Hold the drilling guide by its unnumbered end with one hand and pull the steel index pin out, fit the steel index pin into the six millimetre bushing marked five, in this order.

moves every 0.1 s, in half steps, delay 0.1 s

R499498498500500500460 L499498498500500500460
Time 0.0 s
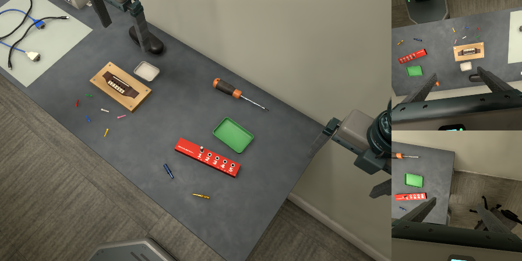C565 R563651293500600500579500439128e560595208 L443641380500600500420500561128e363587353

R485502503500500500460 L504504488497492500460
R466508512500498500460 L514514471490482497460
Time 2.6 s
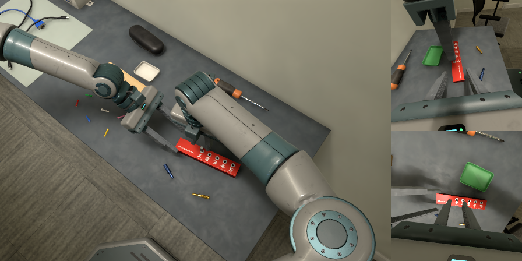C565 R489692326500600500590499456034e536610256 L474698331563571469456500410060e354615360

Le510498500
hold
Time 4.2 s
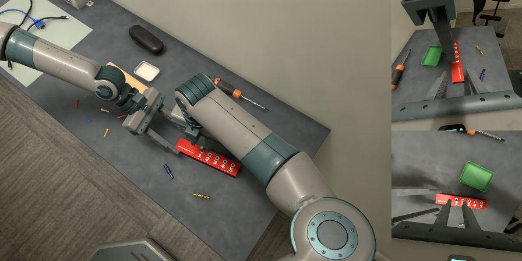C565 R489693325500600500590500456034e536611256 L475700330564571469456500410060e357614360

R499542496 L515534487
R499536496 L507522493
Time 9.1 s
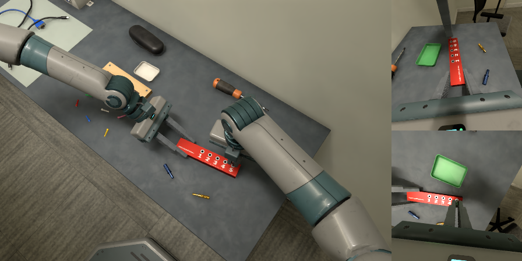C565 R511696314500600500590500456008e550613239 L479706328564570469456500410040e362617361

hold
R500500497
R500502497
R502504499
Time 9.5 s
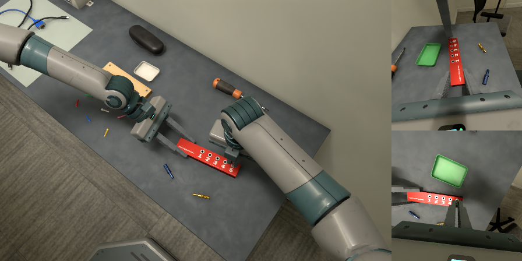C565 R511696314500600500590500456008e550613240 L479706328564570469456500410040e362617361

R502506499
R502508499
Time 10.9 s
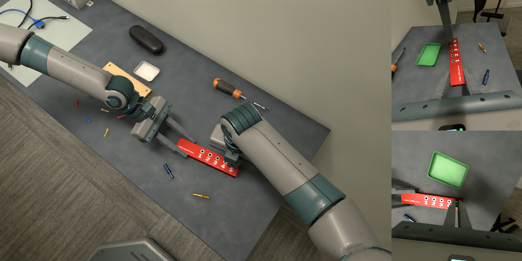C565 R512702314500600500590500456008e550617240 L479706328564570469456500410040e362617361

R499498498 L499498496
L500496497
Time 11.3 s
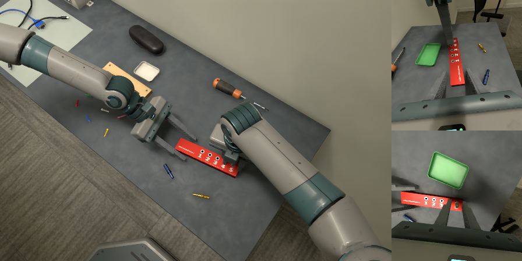C565 R512702314500600500590500456034e550617240 L479707328564570469456500410060e362617361

R500460497e497478500 L487460502
R499436498e497462495 L474436509
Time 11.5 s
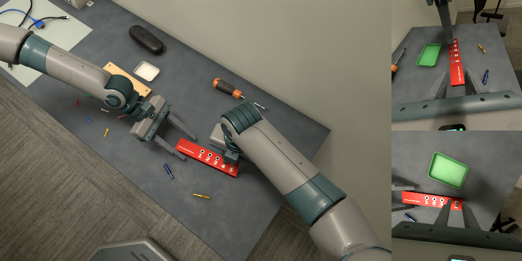C565 R512701314500600500590500456034e550616240 L478705328564570469456500410060e362617361

R499414498e495450493 L460414516
R499400498e494446492 L447400523
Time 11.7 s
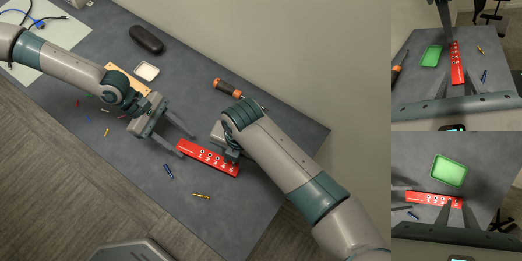C565 R512698314500600500590500456034e550613240 L477702329564570469456500410060e359615360

R500398497500500500530 L441398524501500502530
R500412497 L446414521
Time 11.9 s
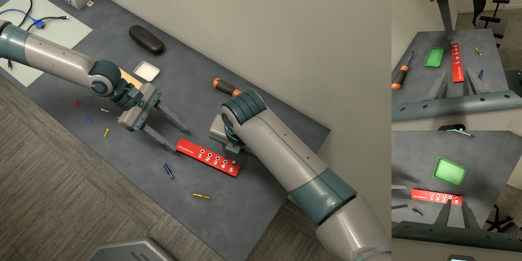C565 R511688314500600500590500456036e550609239 L472692331564570469456500410061e353612359

R500434497 L456432517
R500458497 L473460510
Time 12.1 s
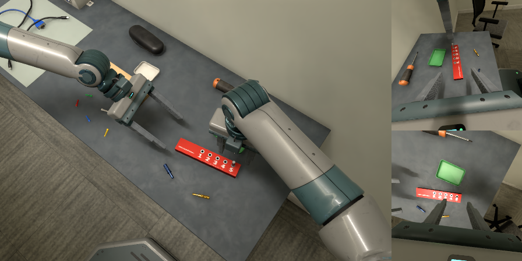C565 R512681314500600500590500456064e549605238 L468685333564571470457500410090e346610358

L486478505500502500500
hold
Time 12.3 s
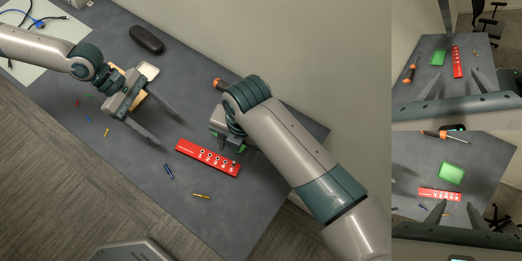C565 R511678314500600500590500456064e549603237 L466682334563571469456500410090e342609357

hold
hold
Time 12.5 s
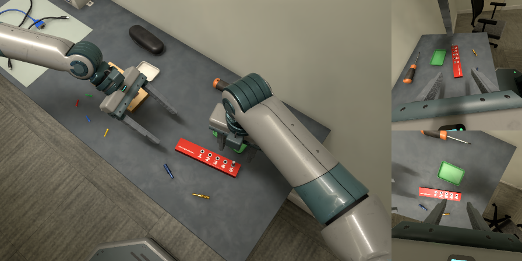C565 R512677314500600500590500456064e549602237 L465681334563571469456500410090e341609357

hold
hold
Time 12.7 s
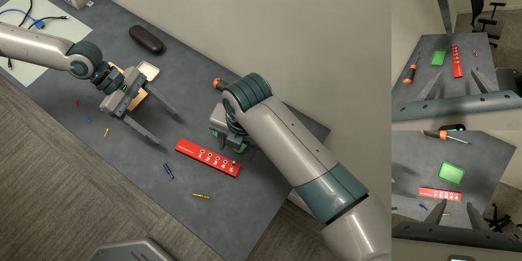C565 R512677314500600500590500456064e549602237 L465681334563571469456500410090e341610357

hold
hold
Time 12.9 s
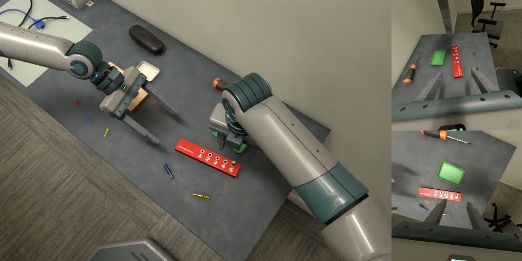C565 R511677314500600500590500456064e549602237 L465681334563571469456500410090e341610357

hold
hold
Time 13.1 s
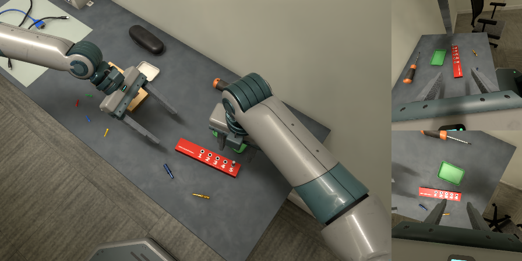C565 R512677314500600500590500456064e549602237 L465681334563571469456500410090e341610357

hold
hold
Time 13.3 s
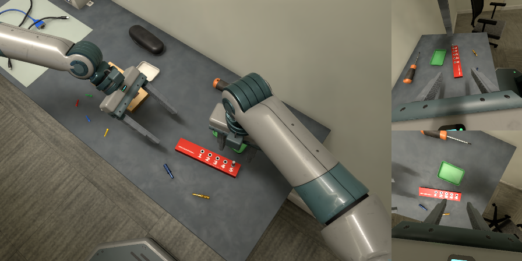C565 R512677314500600500590500456064e549602237 L465681334563571469456500410090e341610357

done
